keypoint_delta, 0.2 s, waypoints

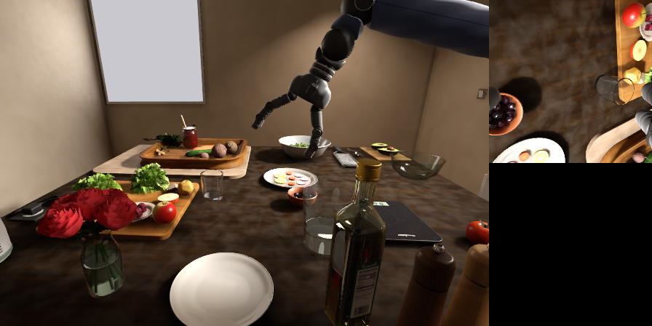R 109 154 700, -46 88 4, -85 -46 27, 143, tips 0 -84 177, 15 82 179, -15 82 179. Camera 1334, 0 31 95, 100 1 0

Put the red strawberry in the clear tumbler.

R452508497485492495517508505t500509499i500490499m500490499
